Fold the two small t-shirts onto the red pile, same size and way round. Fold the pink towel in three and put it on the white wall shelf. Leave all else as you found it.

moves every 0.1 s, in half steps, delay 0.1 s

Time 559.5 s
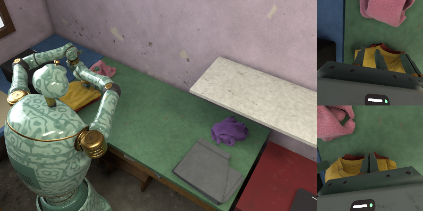C546 R398810587517591538583508444003e441751515 L372805606508599508583497444029e300758576

R500498500511500515500 L510504497502500499500
R500496500511500513500 L510502497503500501500
R499494498511500513500 L508504499504500501500
R499496498511500513500 L508504499
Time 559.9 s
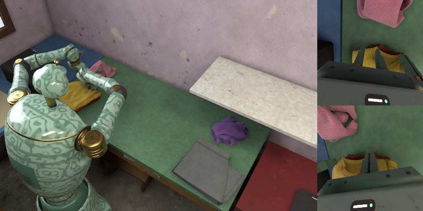C546 R398810587507588546581522445003e449753514 L374806605508599509583499444029e302759577

R499496498510500511500 L508502498
R499496498507502508500 L506500498
R500498500504502505500 L503500497503500501500
R500500500503500503500
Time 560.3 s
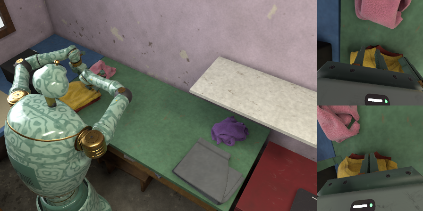C546 R399809587500585552578532447003e454756512 L376806605508599511583499444029e303759577

hold
hold
hold
hold
hold
